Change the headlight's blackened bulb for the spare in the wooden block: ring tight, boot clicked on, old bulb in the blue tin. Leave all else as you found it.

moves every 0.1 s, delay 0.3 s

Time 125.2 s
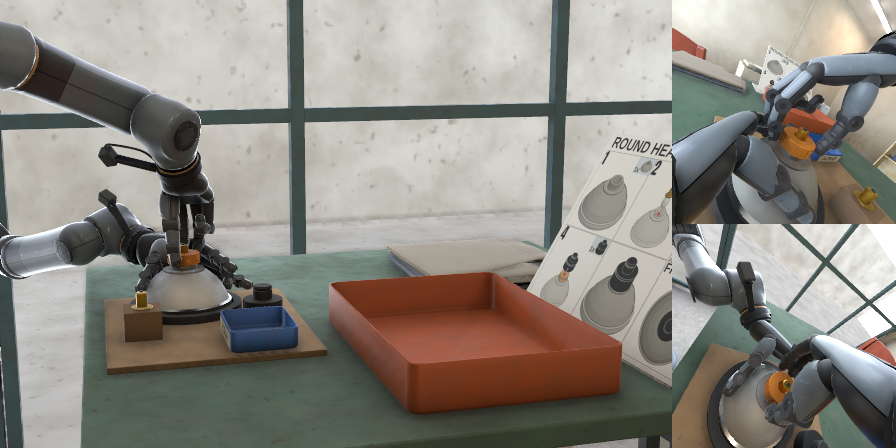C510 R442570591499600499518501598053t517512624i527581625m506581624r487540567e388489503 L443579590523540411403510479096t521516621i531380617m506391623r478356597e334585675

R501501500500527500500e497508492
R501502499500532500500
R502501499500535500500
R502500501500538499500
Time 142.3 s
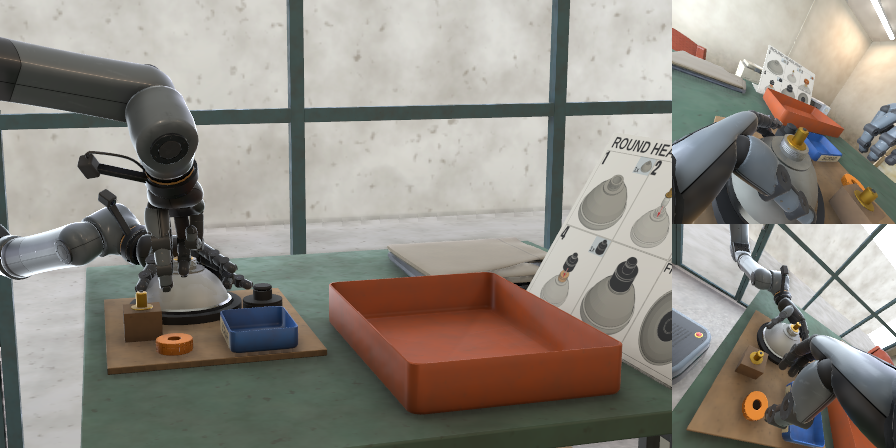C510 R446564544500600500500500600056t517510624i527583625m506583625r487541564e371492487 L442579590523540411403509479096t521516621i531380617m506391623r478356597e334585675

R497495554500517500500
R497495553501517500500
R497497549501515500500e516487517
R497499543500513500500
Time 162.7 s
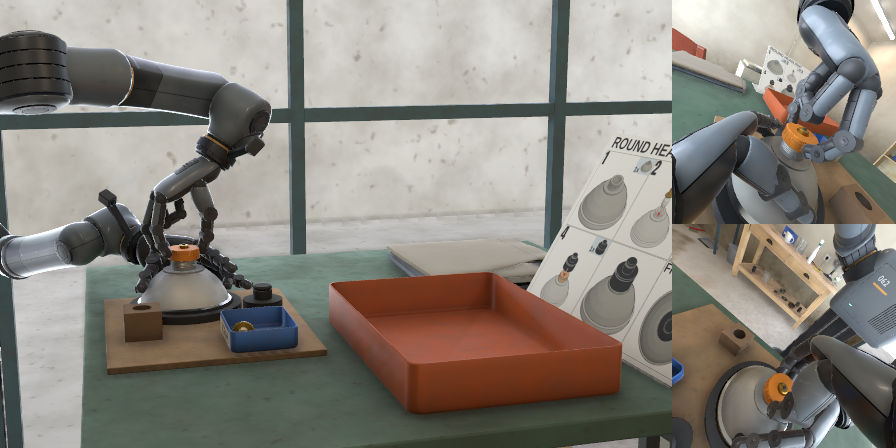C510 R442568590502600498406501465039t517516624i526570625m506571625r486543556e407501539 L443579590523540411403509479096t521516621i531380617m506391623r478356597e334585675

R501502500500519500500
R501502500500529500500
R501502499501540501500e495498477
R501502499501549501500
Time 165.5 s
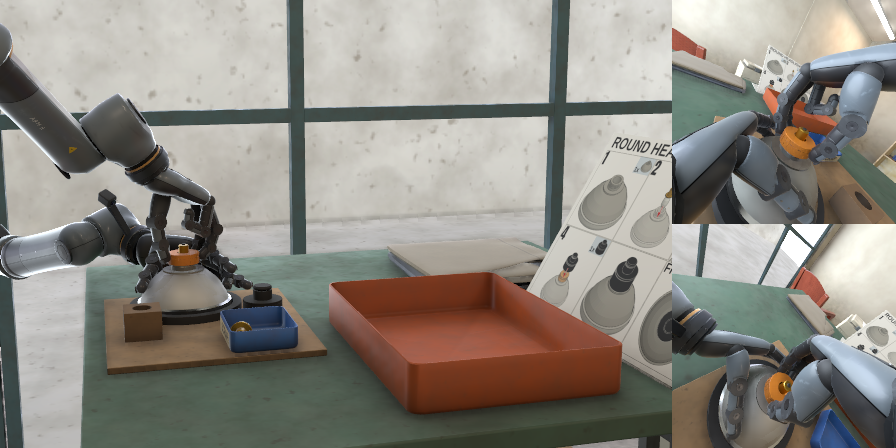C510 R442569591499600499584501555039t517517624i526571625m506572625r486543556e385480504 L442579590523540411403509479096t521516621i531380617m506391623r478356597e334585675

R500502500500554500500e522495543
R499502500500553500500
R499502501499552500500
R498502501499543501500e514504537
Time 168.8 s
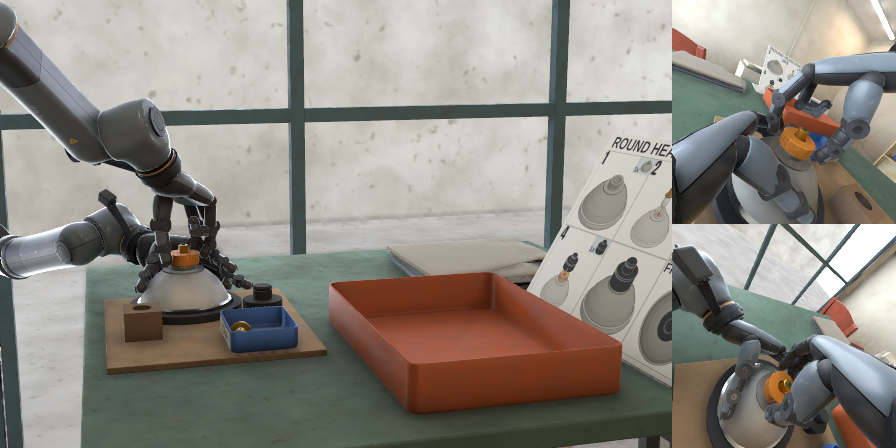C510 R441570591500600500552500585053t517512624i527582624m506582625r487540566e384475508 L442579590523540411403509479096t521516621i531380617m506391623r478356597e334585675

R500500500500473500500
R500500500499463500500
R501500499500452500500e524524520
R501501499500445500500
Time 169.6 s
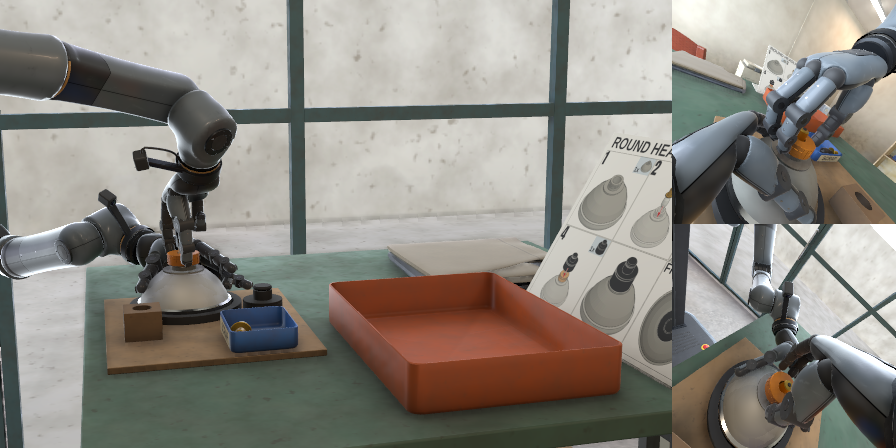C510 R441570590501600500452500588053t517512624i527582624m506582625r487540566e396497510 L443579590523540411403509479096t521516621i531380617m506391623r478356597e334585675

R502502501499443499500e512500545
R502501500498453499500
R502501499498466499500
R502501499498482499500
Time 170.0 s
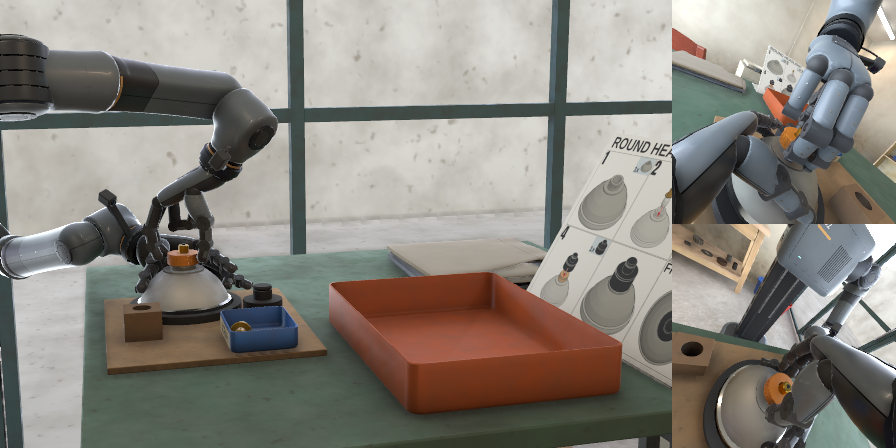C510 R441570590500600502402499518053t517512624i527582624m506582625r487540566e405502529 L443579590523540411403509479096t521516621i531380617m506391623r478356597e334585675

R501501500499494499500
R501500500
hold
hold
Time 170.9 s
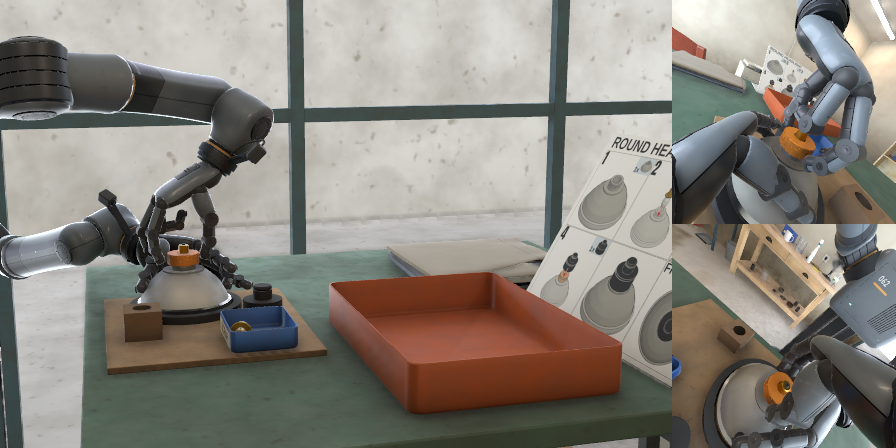C510 R442570590500600500406500466053t517512624i527582624m506582625r487540566e407503538 L442579590523540411403509479096t521516621i531380617m506391623r478356597e334585675

R501501500500504500500i500495500m500495500
R501500499500508500500t500499500i500496500m500495500
R501500499500519500500i500501500m500494500e499497492
R501501500500531501500t500508500i500498500m500497499
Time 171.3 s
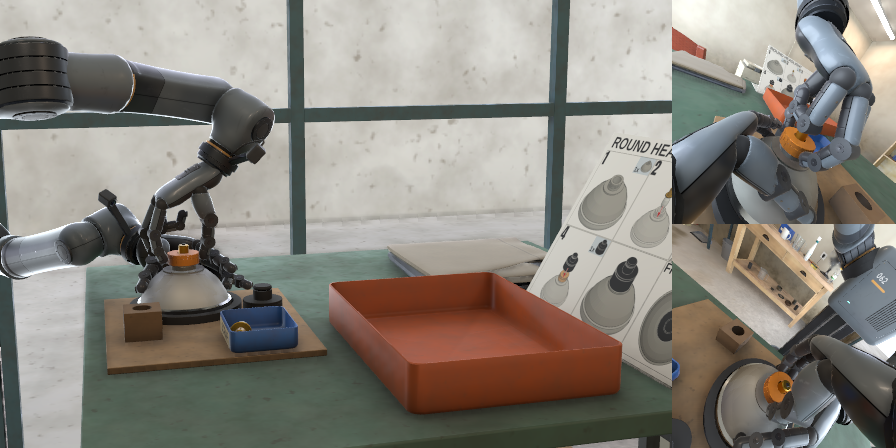C510 R442570590500600500405500468045t517514624i526576624m506575625r487540566e407503538 L442579590523540411403509479096t521516621i531380617m506391623r478356597e334585675

R501501500500544501500t501516498i500494499m500494497r500500497e494497474
R502501499500553500500t502521496i499491498m500491496
R501500499500557500500r500500497e483488456
R501500499501559501500t502520496i499489498m500488497r500500497
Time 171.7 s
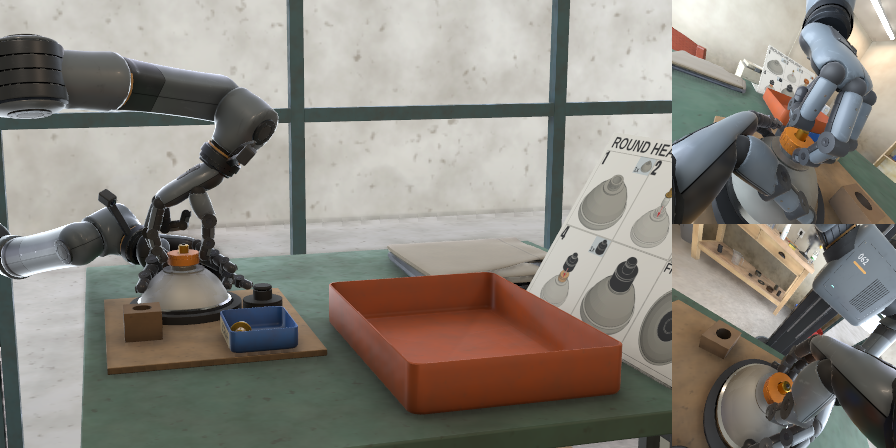C510 R441570590500600499400500496043t517514624i526574625m506572625r487540566e406502534 L442579590523540411403509479096t521516621i531380617m506391623r478356597e334585675

R501500499501559501500r500500497e474482456
R501501499501558501500r500500497
R501501499501553500500r500500497e473477471
R501501499500549500500
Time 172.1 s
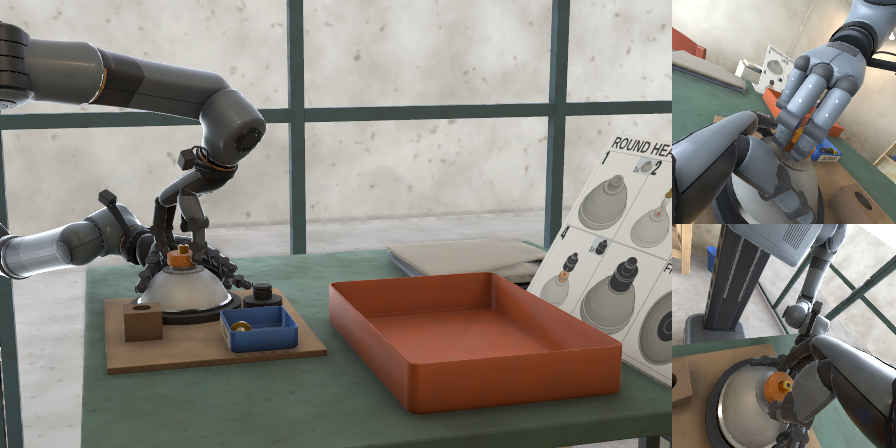C510 R442570590501600499430501571039t516517623i526573624m506572624r487540563e400498517 L442579590523540411403509479096t521516621i531380617m506391623r478356597e334585675

R501502499500541500500t503519496r500501498e481471493
R501501499501528500500
R501501499501519500500
R501502500500516500500r500501499e494479509
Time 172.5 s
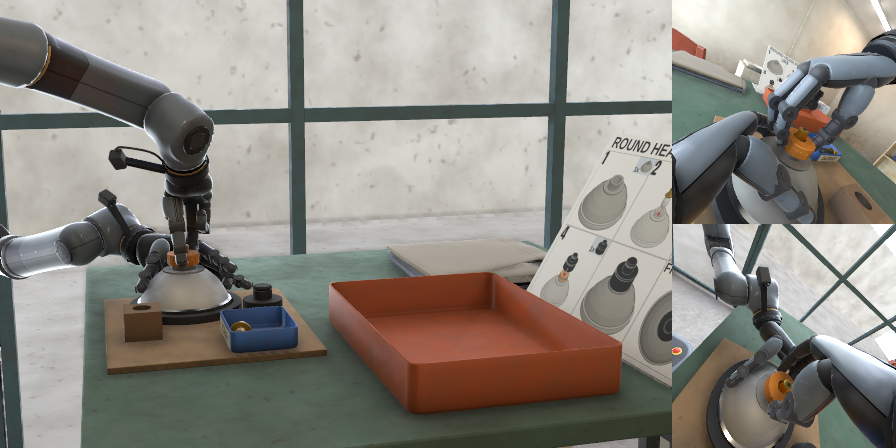C510 R442570590500600498502501600039t516517623i526573625m506572625r487540559e389488505 L442579590523540411403509479096t521516621i531380617m506391623r478356597e334585675

R501502500500515500500
R501501500500515500500
R502501500500515500500e496475519
R501501500500516500500e498493503
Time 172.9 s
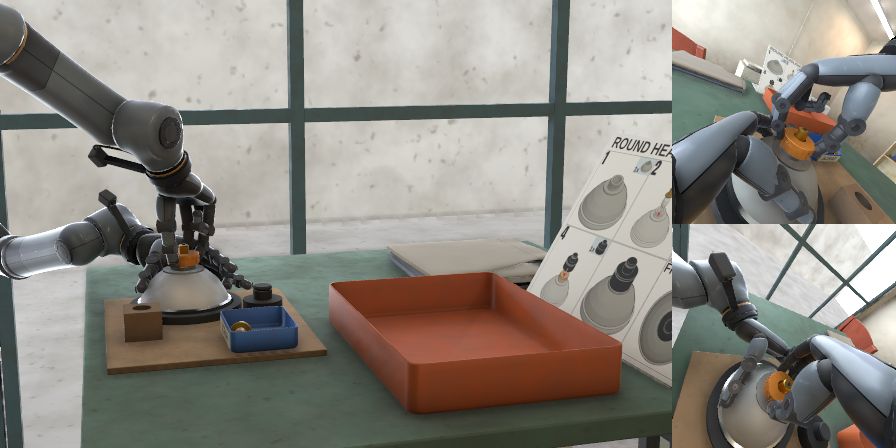C510 R442570590500600500536500593039t517517623i526572625m506572625r487541558e385478506 L442579590523540411403509479096t521516621i531380617m506391623r478356597e334585675

R500502500500523501500e500525476
R501502499500532501500e503543467
R502501498500538500500e506540477
R501501499500545500500
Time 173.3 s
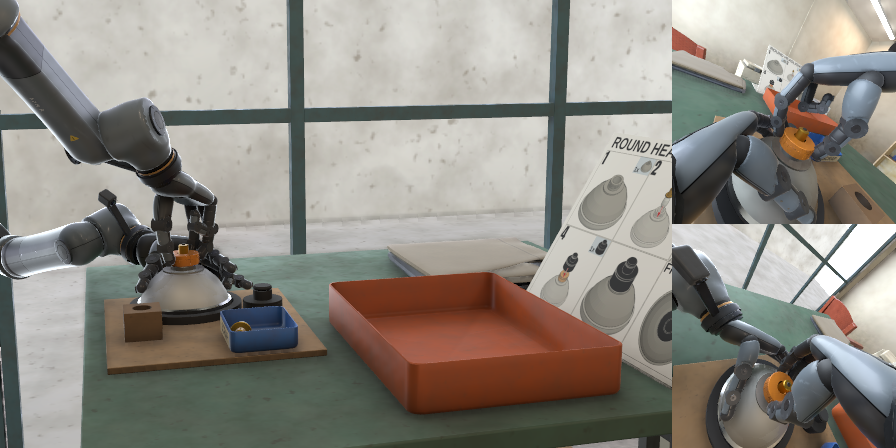C510 R442570591500600499556501583039t517516623i526572625m506571625r487542557e384470511 L442579590523540411403509479096t521516621i531380617m506391623r478356597e334585675

R501502500500553500500
R501502500500557500500e525499534
R500501500500558500500
R500501501499559500500e525497549
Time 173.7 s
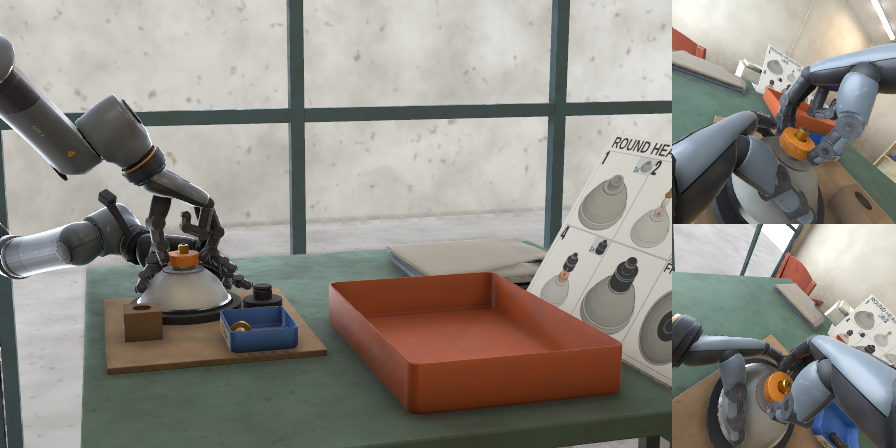C510 R442570591499600500591501541039t517516623i526572625m506571625r487542557e387484503 L442579590523540411403509479096t521516621i531380617m506391623r478356597e334585675

R500501501499559501500
R499501501499549501500
R499501501499536502500t504521497r500501499e509499531
R499501501499521502500
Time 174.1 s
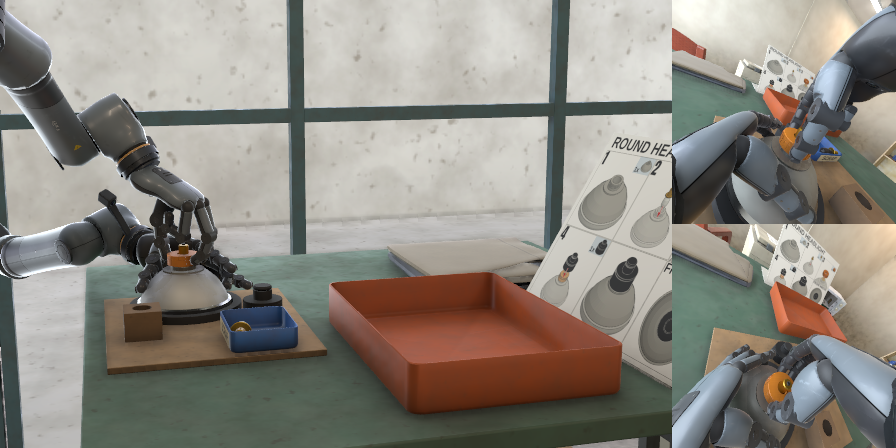C510 R442570591501600501590500456039t516516623i526572625m506571625r487542557e397484520 L442579590523540411403509479096t521516621i531380617m506391623r478356597e334585675

R499501502500509501500
hold
R500501501500500501500
Rt502518497i499490498m500490497
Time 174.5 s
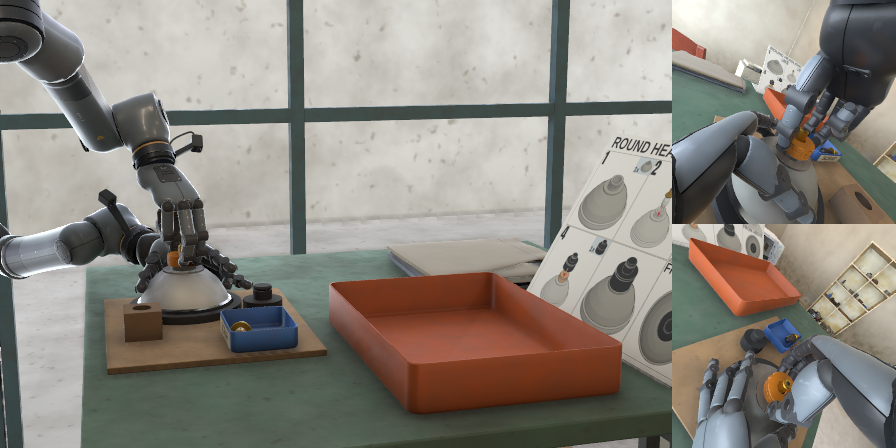C510 R442570590501600500553499415039t517517624i526572625m506571625r486543557e401484533 L442579590523540411403509479096t521516621i531380617m506391623r478356597e334585675

Rt501508499i500496499m500495499
R500501502500498501500t500499500i500501500m500501500
Ri500501500
R501501501500498501500t500498500i500501500m500501500
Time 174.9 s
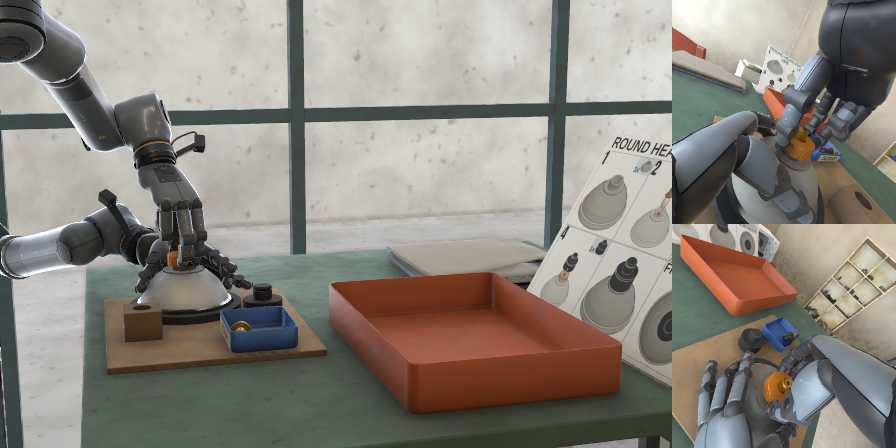C510 R442570590501600500551499414039t517517624i526572625m506572625r486543556e401484533 L442579590523540411403509479096t521516621i531380617m506391623r478356597e334585675

R501501501500496501500t500498500i500501500m500501500
R500501501500494501500t500496500i500503500m500503500
R500501501500486500500t500495500i501508500m500509499r500498504e496496491
R501501500500474500500t500498500i501508500m500509499r500497506
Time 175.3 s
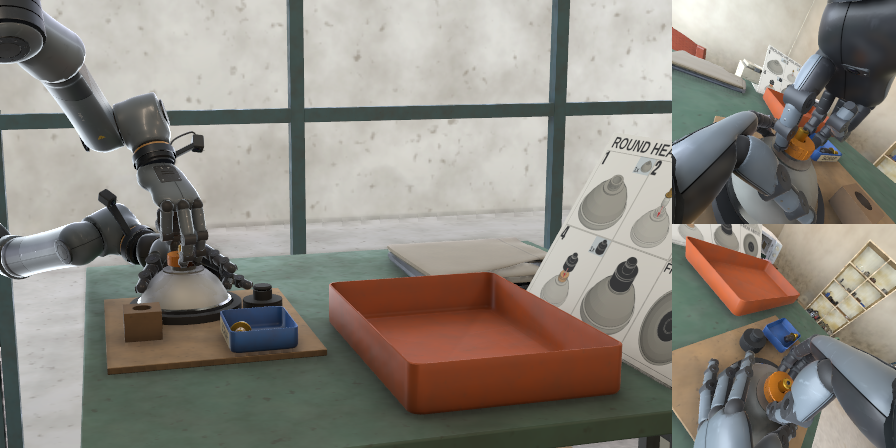C510 R442570591500600500554499416043t517515624i526575625m506574625r486543556e401484533 L442579590523540411403509479096t521516621i531380617m506391623r478356597e334585675

R502501500500460500500i500504500r500498508e488495470
R502501499501449500500m500501500
R501500499501444500500i500499500m500498500r500500504e477500451
R500501498500442500500i500499500
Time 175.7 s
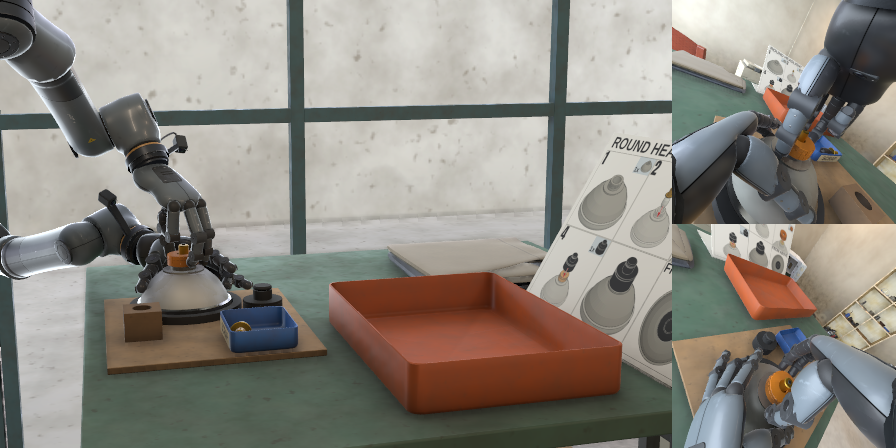C510 R442570591500600499577499436055t517511624i527583625m506583625r487540561e400483529 L442579590523540411403509479096t521516621i531380617m506391623r478356597e334585675

R501501499500442500500e474505459
R501501499501444500500r500500501
R501500500501453500500e484496484
R502500500501467500500e491487497
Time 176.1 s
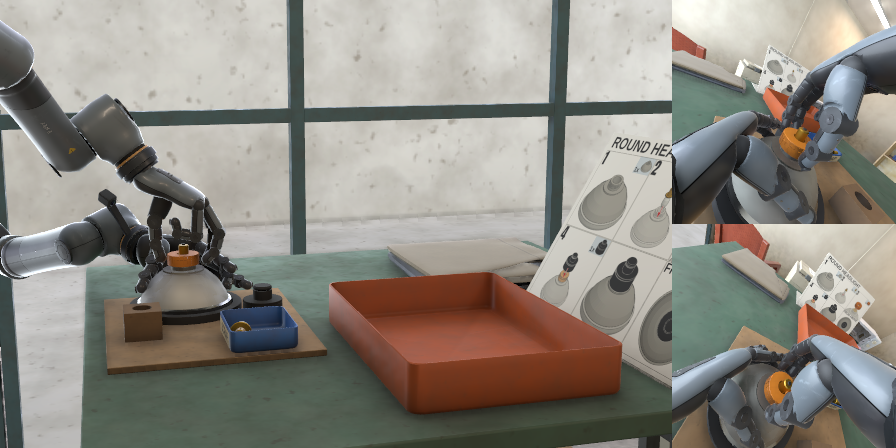C510 R442570591500600499599501515054t517512624i527582625m506582625r487540566e391483510 L442579590523540411403509479096t521516621i531380617m506391623r478356597e334585675

R502500500501476500500
R501500500501478500500e498482510
R501500500501478500500e500483513
R502500499500479500500e502496506
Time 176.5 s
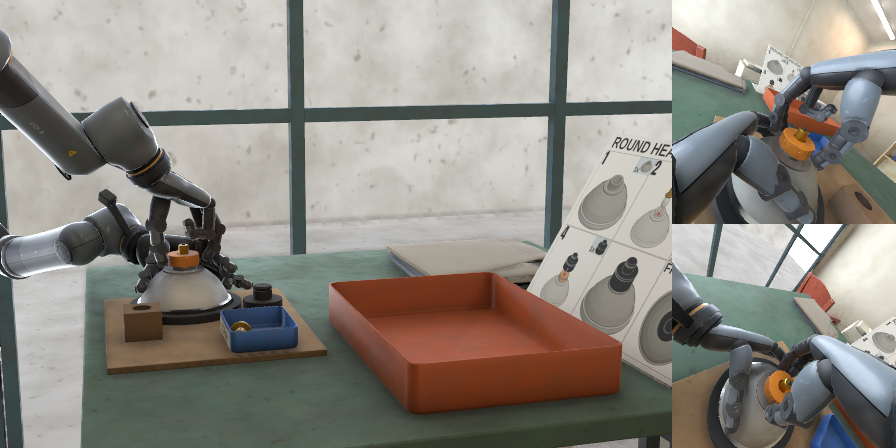C510 R441570591500600499571501570054t517512624i527582625m506582625r487540567e384481503 L442579590523540411403509479096t521516621i531380617m506391623r478356597e334585675

R500501500499478500500e505516494
R500501499499476501500e507529487
R500501498500476501500e508533488
R499501499500476500500
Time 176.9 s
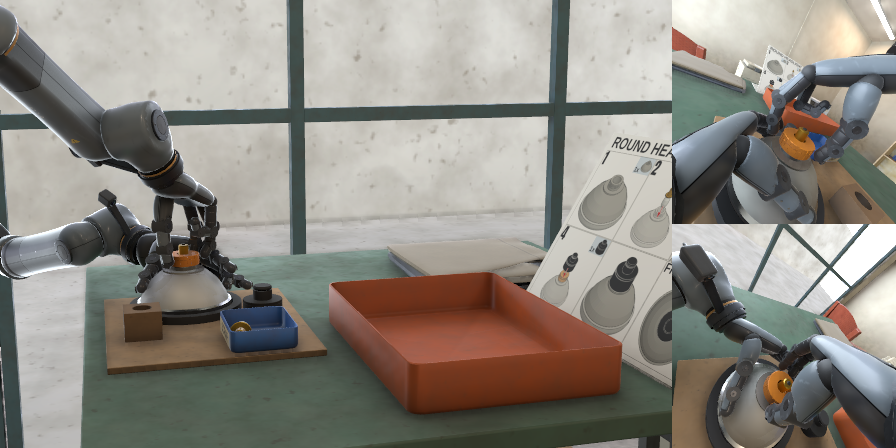C510 R442570590501600500545500589054t517512624i527582625m506582625r487540567e384477506 L442579590523540411403509479096t521516621i531380617m506391623r478356597e334585675

R500500499500471500500
R501500500500461500500
R501501500500452500500
R501501500500446500500e528521532
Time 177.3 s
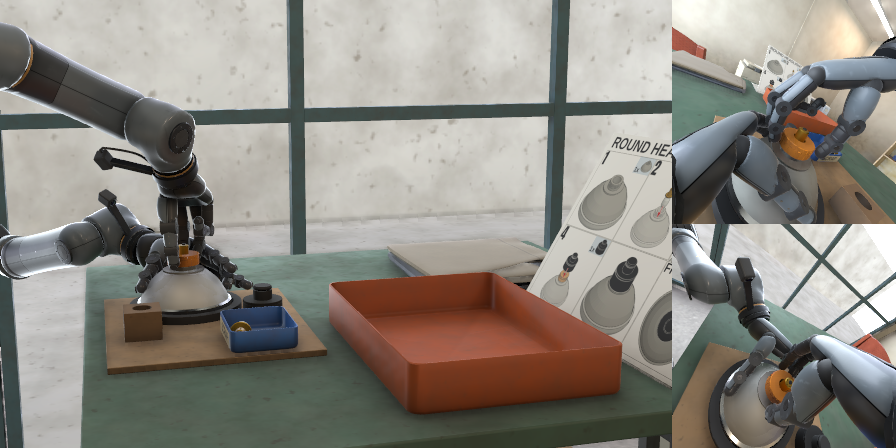C510 R441570590501600499510501599054t517512624i527582625m506582624r487540567e387489502 L442579590523540411403509479096t521516621i531380617m506391623r478356597e334585675

R501501500500443500500
R501501500499441500500e526513547
R501502500499441500500
R502501500499441499500e517504548
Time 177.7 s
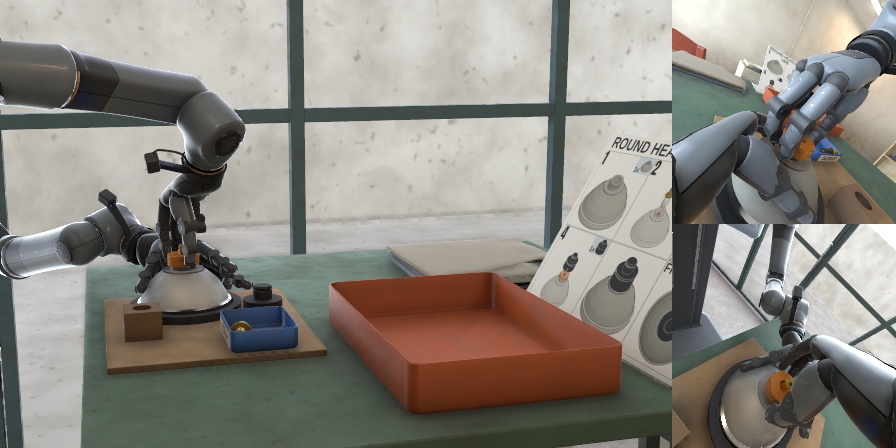C510 R441570590501600500441500581054t517512624i527582625m506582624r487540567e397499510 L442579590523540411403509479096t521516621i531380617m506391623r478356597e334585675

R502502500498444499500
R502500500498455499500e507498532
R502501500498468499500
R502501499499483499500
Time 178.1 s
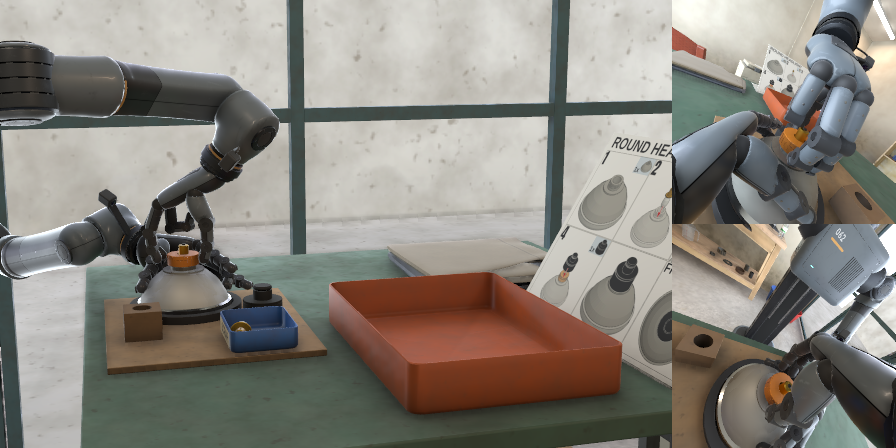C510 R441570590500600502400500505054t517512624i527582625m506582624r487540567e405504529 L443579590523540411403509479096t521516621i531380617m506391623r478356597e334585675

R502501499499494499500
hold
hold
R501501500500501500500t500503500i500497500m500497500
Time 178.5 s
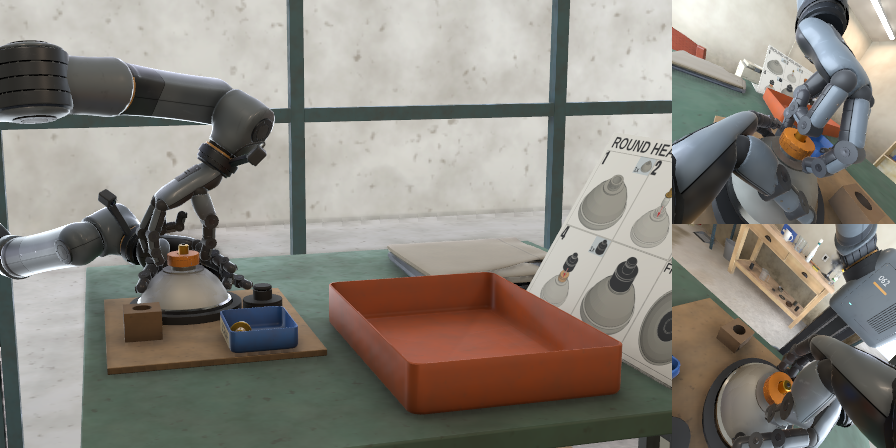C510 R442570590500600501406500466054t517512624i527582625m506582624r487540567e407504538 L442579590523540411403509479096t521516621i531380617m506391623r478356597e334585675

R501501500500502500500t500505500i500495500m500495500
R501501500500503500500m500495500
R501500500500503500500t500504500i500495500m500495500
R501500500500504500500t500499500i500495500m500495500
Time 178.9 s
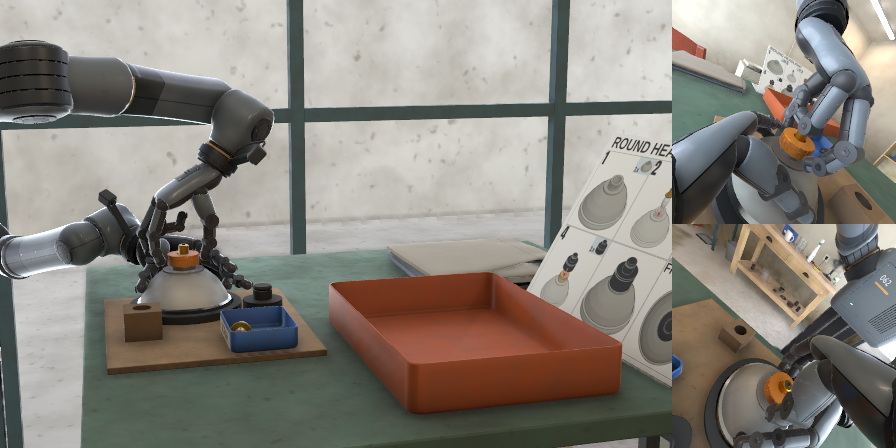C510 R442570590500600500406500466053t517512624i527581625m506581624r487540567e407504538 L442579590523540411403509479096t521516621i531380617m506391623r478356597e334585675

R501501500500508500500i499494500m500495500
R501501500500519501500i499494500m500499500
R501500500500530501500t500503500i500498500m500499500e497497486
R501500499500542500500t500512499i500495499m500496499r500500498
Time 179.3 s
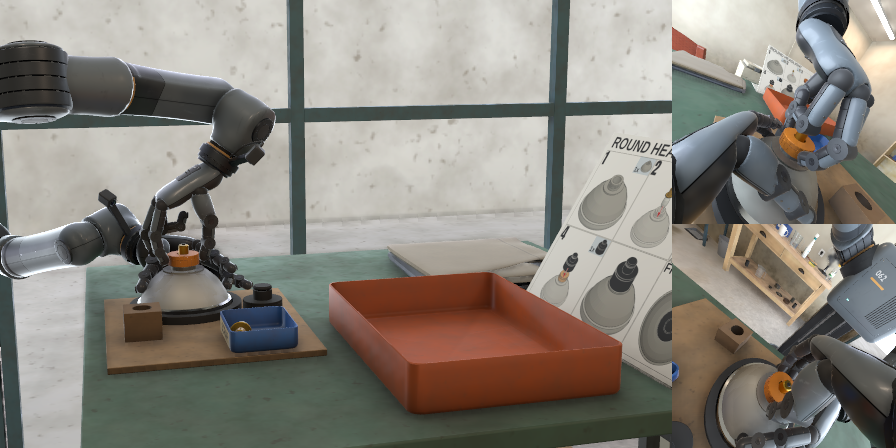C510 R442570590500600500404500472044t517514624i526574625m506574625r487540567e407504537 L442579590523540411403509479096t521516621i531380617m506391623r478356597e334585675

R501500500500551500500t501519497i499492498m500492498r500500497e489494463
R501500500500555501500t502520496i499490497m500490497
R501500500501556501500t502521496i499488497m500488497r500500497e480488456
R501500500501556500500t502520496r500500497
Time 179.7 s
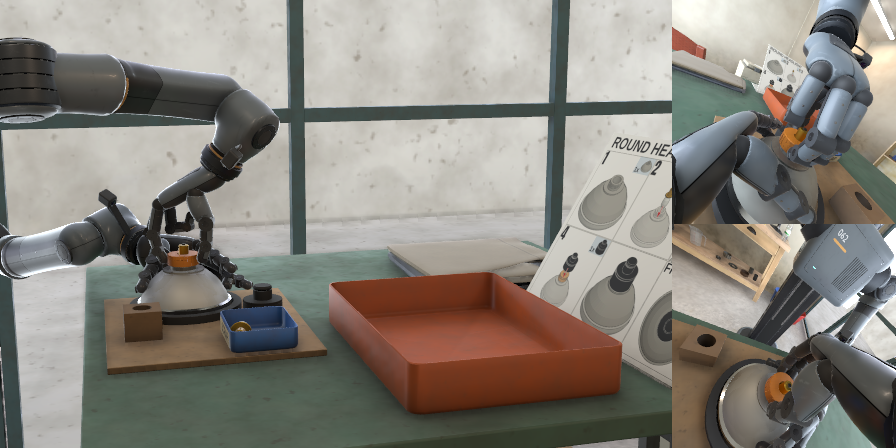C510 R442570590501600499403501523041t516516624i526572625m506573625r487540566e406503531 L442579590523540411403509479096t521516621i531380617m506391623r478356597e334585675

R501500500500555500500e473480462
R502500499500553501500r500500497
R503501499500551500500e475475478
R502501499501542499500
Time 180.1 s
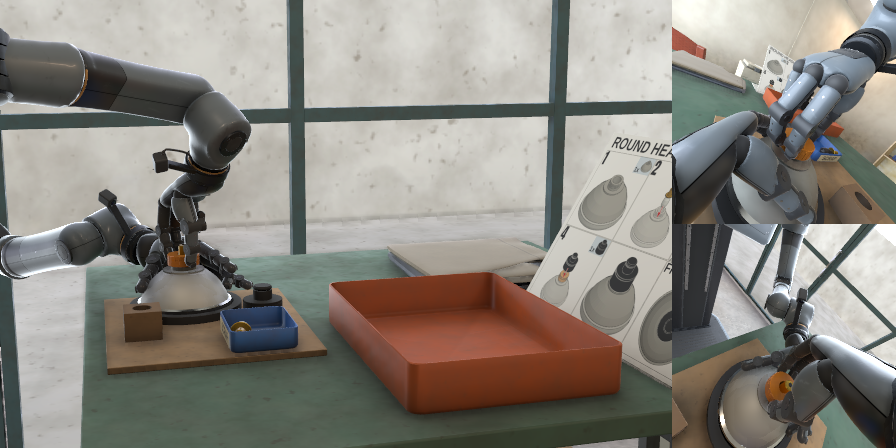C510 R441571590500600499452501588039t516517624i526572625m506573625r487540562e398498513 L442579590523540411403509479096t521516621i531380617m506391623r478356597e334585675

R502501499501531499500m500488496r500501498e485476495
R503501499500525500500
R503501499500524500500
R503501498500524500500r500501498
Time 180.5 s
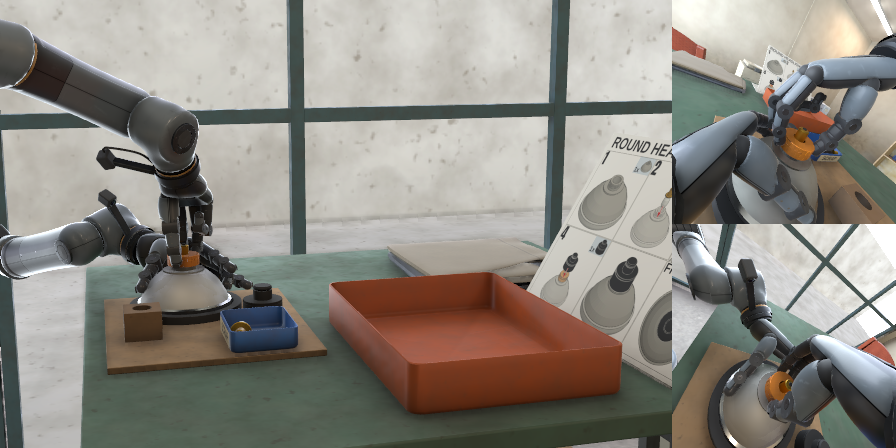C510 R441570590500600499518501598039t517518624i526572625m506573625r487540559e388488503 L442579590523540411403509479096t521516621i531380617m506391623r478356597e334585675

R502501498500524500500e495491501
R502501499500524499500
R502501499500524499500
R502501499500524500500
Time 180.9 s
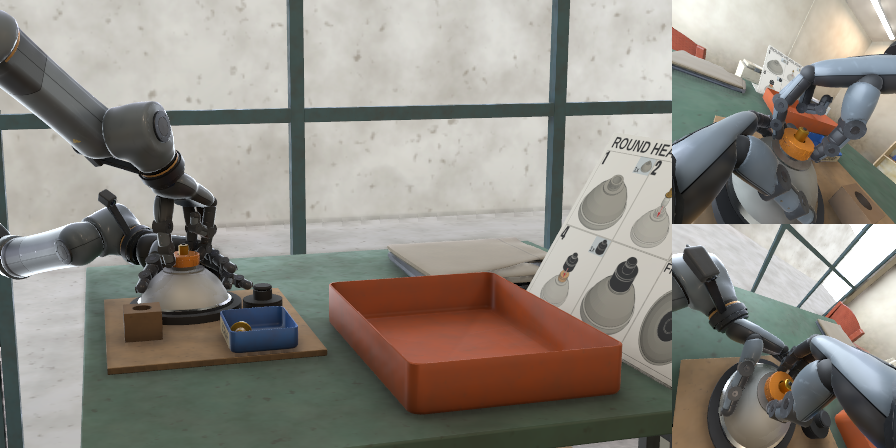C510 R441570591499600499551501586039t518517624i526572625m506572624r487542557e385479505 L442579590523540411403509479096t521516621i531380617m506391623r478356597e334585675

R502501499500531500500
R502501499500544500500
R502501500500552500500e519500523
R502501500500555500500
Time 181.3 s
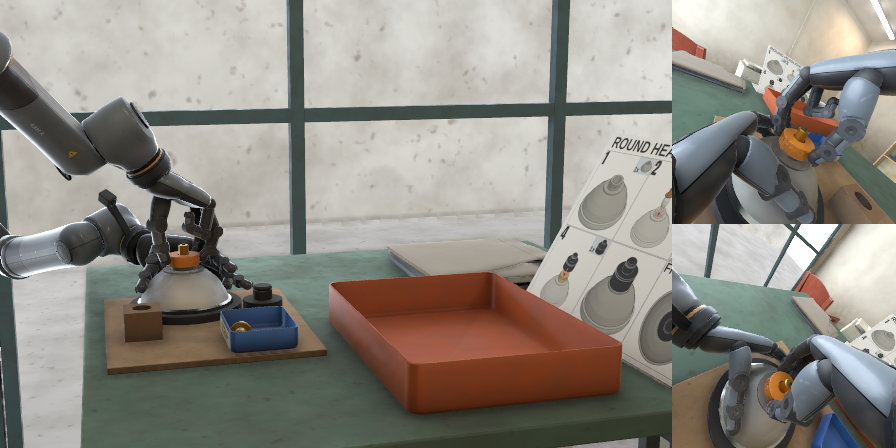C510 R441570591499600500579501561039t518517624i526572625m506572624r487542556e385482502 L442579590523540411403509479096t521516621i531380617m506391623r478356597e334585675

R501500500499555500500e524495542
R500500500499555500500
R500500500499552501500e519499544
R500500500500547501500
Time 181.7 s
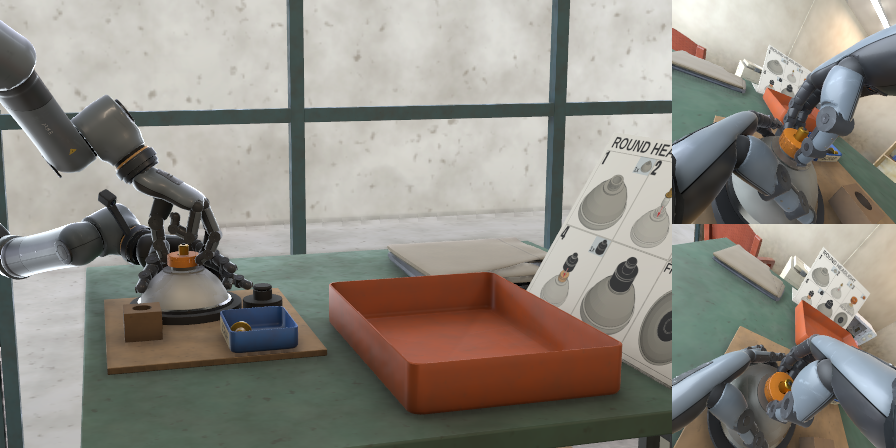C510 R442570591500600500599500488039t517517624i526572625m506572624r487542556e392484511 L442579590523540411403509479096t521516621i531380617m506391623r478356597e334585675

R499500500500539501500
R499500500499532501500
R499501501499526501500e506503520
R498500501500520501500
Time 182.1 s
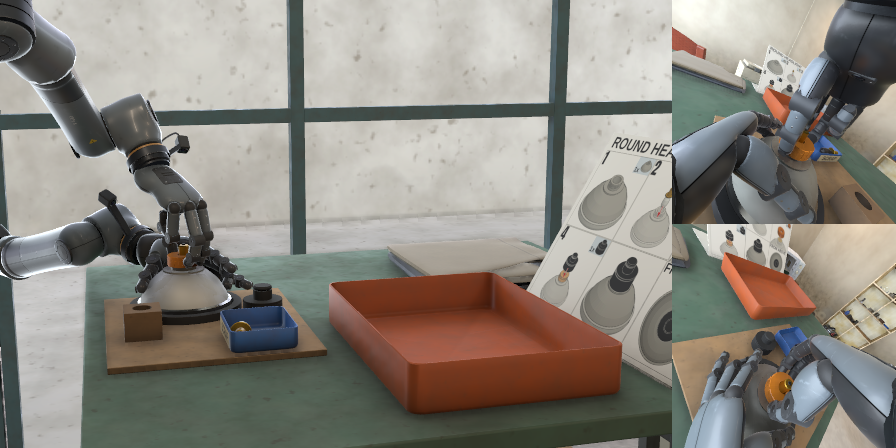C510 R443570591501600500565500424039t516517624i526572625m506572624r487542556e400484528 L442579590523540411403509479096t521516621i531380617m506391623r478356597e334585675

R498500500500512501500
R498501500500505501500t506520497r500501500
R498500501 Lm500506502
Lm500509502
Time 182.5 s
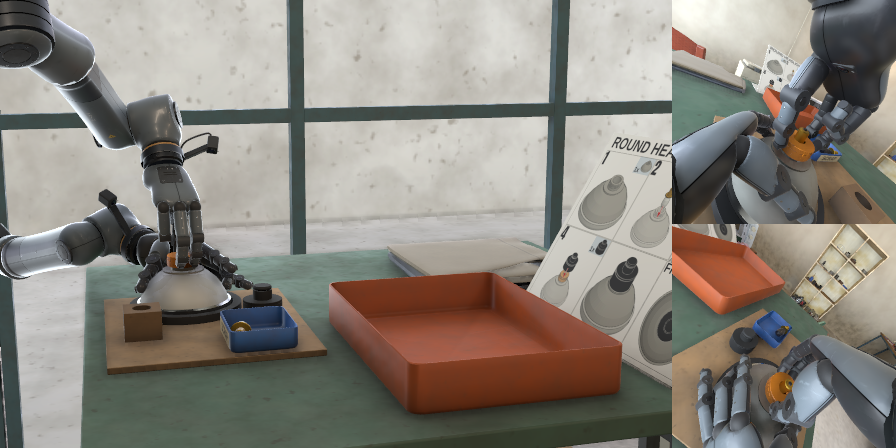C510 R443570590501600500535499406039t514517623i526572625m506573625r487542556e402486536 L443579590523540411403509479096t521517620i531380617m506391624r478356597e334585675

Lm500512502
Rt503510499i499494499m500494499 Lm500514502
R499500501501500501500t499500500i500499500m500499500
R499500501501499501500t500499500i500501500m500501500 Lm500514502
R499501501500498500500t500498500i500501500m500501500
R499497501500498500500t501498500i500502500m500502500
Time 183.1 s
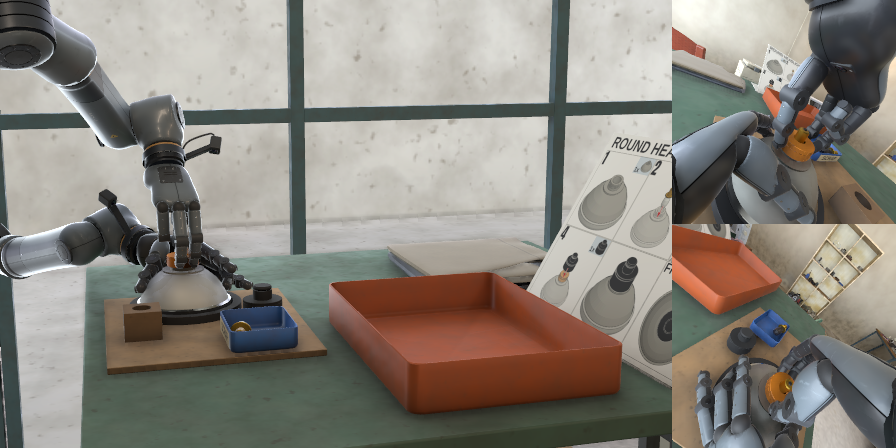C510 R443570590501600499533499406039t514517624i526572625m506573625r486543556e403486537 L443579590523540411403509479096t521517620i531380617m506391624r478356597e334585676

R499489500t500497500i500502500m500502500
R504480499501493501500t501494500i501508500m500508500r500498504
R513472497500480501500t502496500m500506500r500497506
R525475492500470500500t502498500i501505500r500498507e488487476
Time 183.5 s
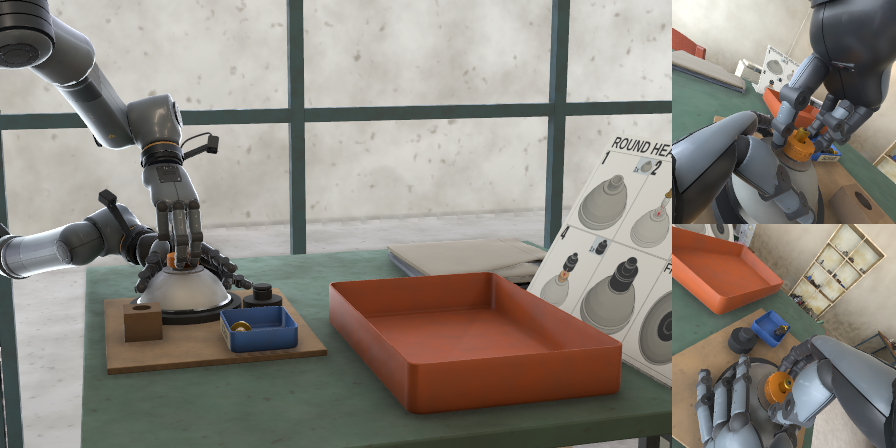C510 R442570590501600499535499406044t514515624i526575625m506576625r486543556e402486537 L443579590523540411403510479096t521517621i531380617m506391624r478356597e334585675

R539488487501465500500r500499506e489495472
R548500484501463500500r500500504e492505470
R551506483500462499500r500500503e493510471
R546511484500464499500t501501500e495513475
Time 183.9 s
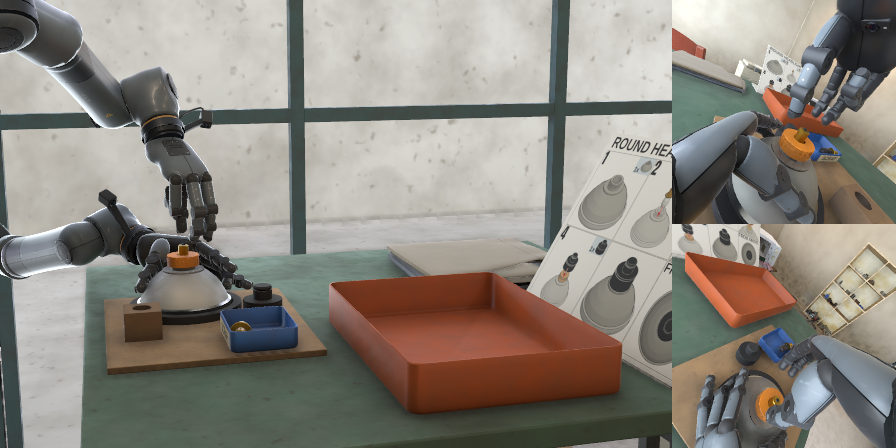C510 R448559589500600499558499419056t516510624i527582625m506582625r487540562e399481530 L442579590523540411403510479096t521517621i531380617m506391624r478356597e334585675

R538518487501468499500e497515480
R526523491501475499500
R514523495501483499500
R506517498501491499500
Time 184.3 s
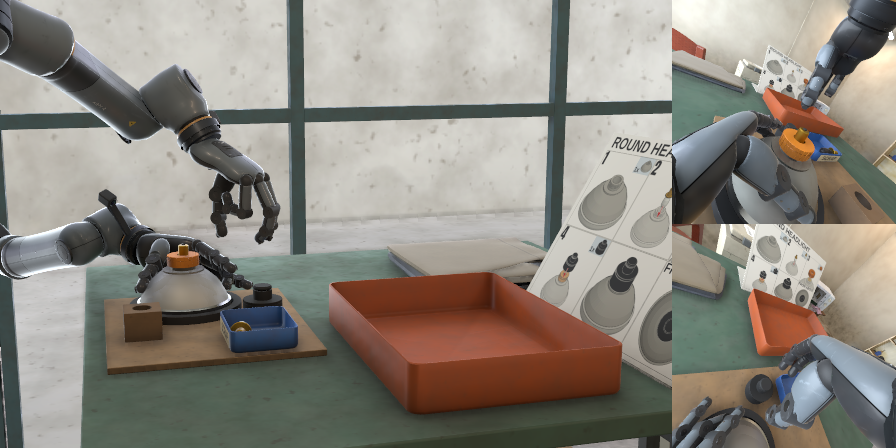C510 R468560583500600499593500462055t516511624i527582625m506582625r487540566e396484519 L442579590523540411403509479096t521516621i531380617m506391624r478356597e334585675

R502509500
R501503500500499500500
hold
hold
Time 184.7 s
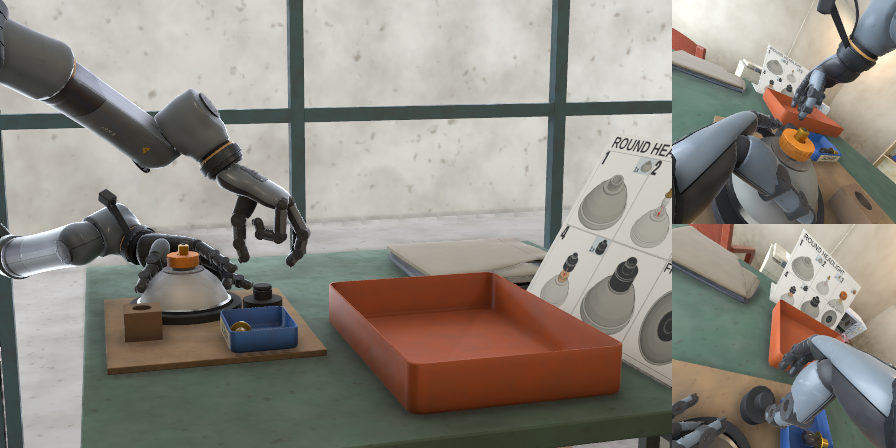C510 R475569580500600499599500489055t517511624i527582625m506582625r487540567e396489515 L442579590523540411403510479096t521516621i531380617m506391624r478356597e334585675

R498505500501500500500t500505500i500495500m500494500
R495510499
R495515499i500495500m500494500
R496518499t500504500i499494500m500494500
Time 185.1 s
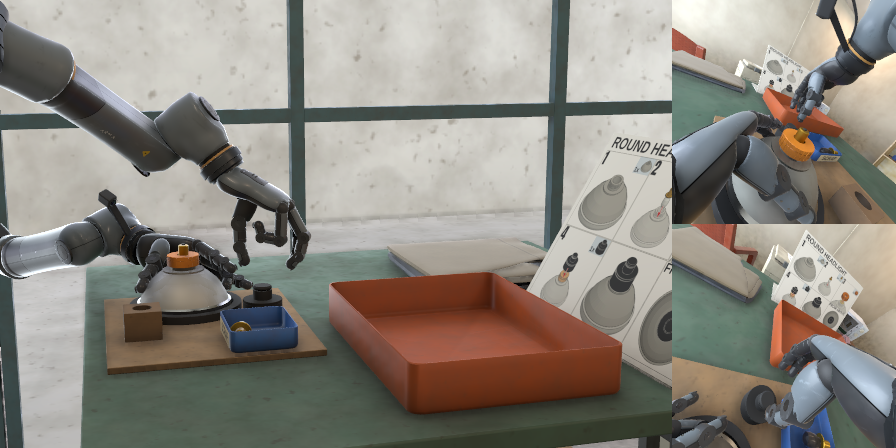C510 R475569580500600499599500490055t517511624i527582625m506582625r487540567e396490514 L442579590523540411403510479096t521516621i531380617m506391624r478356597e334585675

R498518500t500504500i499494500m500494500
R500517500t500504500i499494500m500494500
R502513500t500504500i499494500m500494500e503503504
R501509500t500504500i499494500m500494500
